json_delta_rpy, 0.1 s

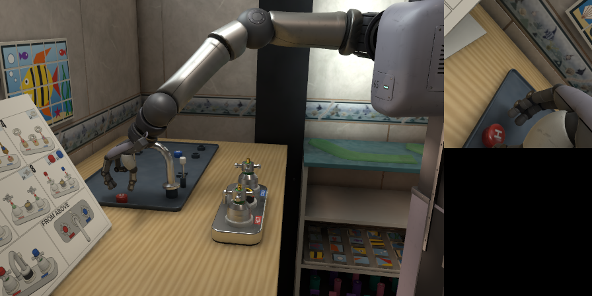R 662 -101 45, 0 0 -100, 91 -42 0, 33, tips 13 16 104, 20 62 105, 6 62 105, -9 34 56. Base. Camera 544 784 396, -12 -95 -29, -99 12 1

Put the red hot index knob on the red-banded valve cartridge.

{"arm": {"position": {"x": 0.0, "y": -0.2, "z": -4.4}}}
